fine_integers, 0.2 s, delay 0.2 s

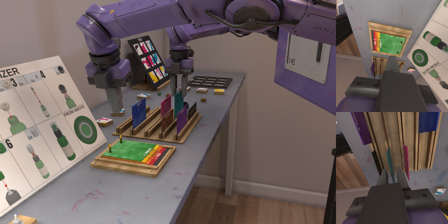R 387 -364 967, 0 0 -100, 91 -42 0, 27. L 594 -35 1028, -13 -27 -96, 91 -42 0, 0. Base. Camera 553 752 1273, -11 -94 -32, -99 11 -1
38745,-36418,96701,-26438,-16886,-29,2686,59406,-3539,102820,24965,15897,-3804,0,0,0,0

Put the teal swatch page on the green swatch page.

38756,-36417,96613,-26436,-16885,-28,0,59397,-3521,102825,24968,15883,-3806,0,2,1,-5
